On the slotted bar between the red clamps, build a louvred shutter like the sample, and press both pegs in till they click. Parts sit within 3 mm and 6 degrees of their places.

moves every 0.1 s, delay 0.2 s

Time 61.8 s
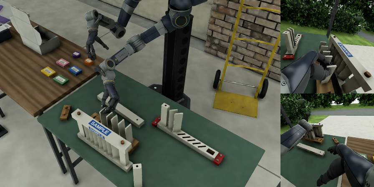C544 R436733580553576463443500418096t515488623i521606624m504606625r487607622l472604602e456747668 L450746473454563438420501560002t515462624i523445625m506445626r490459557l479460552e491725589

Le514514485
Le514512484
Le514511484
Le514510483
Le514509483
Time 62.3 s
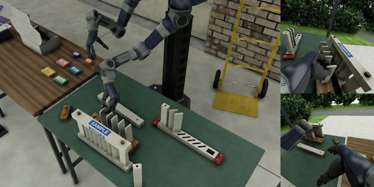C544 R436733580553576463443500418096t515488623i521606624m504606625r487607622l472604602e456747668 L450746473454563438420501560002t515462624i523445625m506445626r490458556l478458551e499734581

Le513507482
Le513505482
L500494501e509502486
L500486501
L501478501
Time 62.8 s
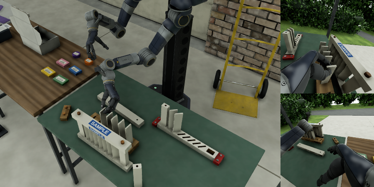C544 R436733580553576463443500418096t515488623i521606624m504606625r487607622l472604602e456747668 L450746473454563438420501560002t515462624i523445625m506445626r490458556l478458551e507738572

L501472501
L505465502501501500500
L510458503504503499500
L515453504507505498500
L520451504508506498500
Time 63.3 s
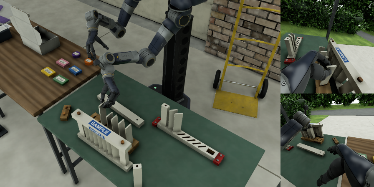C544 R436733580553576463443500418096t515488623i521606624m504606625r487607622l472604602e456747668 L451734474454564438420501560002t515462624i523445625m506445626r490458556l478458551e505736570

L526453502509507498500
L532456498509508498500
L538462493509509498500
L543471488508509499500
L547482483507510500500
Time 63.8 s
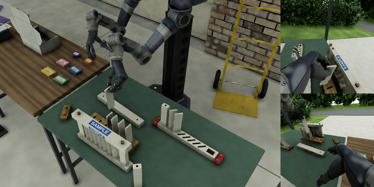C544 R436733580553576463443500418096t515488623i521606624m504606625r487607622l472604602e456747668 L462709475450574454428493569002t515462624i523445625m506445626r490458556l478458551e498727564

L549493479505511501500
L548503476503510501500
L546511475502509502500
L544517475501508502500
L543520474500508502500
